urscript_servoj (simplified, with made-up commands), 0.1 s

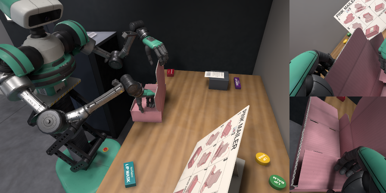R joints 55 16 -46 83 61 -76 -32, 539 17 85, 4 -4 -100, 26 96 -3, 39, tips 15 20 124, 21 74 125, 4 74 125, -12 76 122, -27 78 109. L joints 44 27 -9 111 46 -88 -2, 561 176 260, 22 -13 -97, -84 48 -26, 63, tips 15 -8 124, 21 -85 126, 4 -85 125, -13 -86 121, -27 -88 109. Torso joints 255. Base. Camera 823 -647 649, -32 76 -57, 94 33 -9
right: servoj([0.9640, 0.2827, -0.7975, 1.4454, 1.0627, -1.3332, -0.5601])
right: rq_move(151)
right: set_thumb([0.015, 0.020, 0.124])
right: set_index([0.021, 0.074, 0.125])
right: set_middle([0.004, 0.074, 0.125])
right: set_ring([-0.012, 0.076, 0.122])
right: set_little([-0.027, 0.078, 0.109])
left: servoj([0.7711, 0.4667, -0.1549, 1.9391, 0.8067, -1.5410, -0.0288])
left: rq_move(88)
left: set_thumb([0.015, -0.008, 0.124])
left: set_index([0.021, -0.085, 0.126])
left: set_middle([0.004, -0.085, 0.125])
left: set_ring([-0.013, -0.086, 0.121])
left: set_little([-0.027, -0.088, 0.109])
set_torso([0.255])
set_base([0.000, 0.000, 0.0000])

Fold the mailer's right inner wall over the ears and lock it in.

right: servoj([0.9532, 0.2681, -0.7541, 1.3593, 1.2010, -1.3170, -0.7739])
right: rq_move(143)
right: set_thumb([0.015, 0.019, 0.124])
right: set_index([0.021, 0.077, 0.126])
right: set_middle([0.004, 0.075, 0.125])
right: set_ring([-0.012, 0.075, 0.122])
right: set_little([-0.027, 0.078, 0.110])
left: servoj([0.7711, 0.4667, -0.1547, 1.9383, 0.8072, -1.5405, -0.0296])
left: rq_move(90)
left: set_index([0.022, -0.085, 0.126])
left: set_middle([0.004, -0.086, 0.125])
set_base([0.000, 0.000, 0.0003])
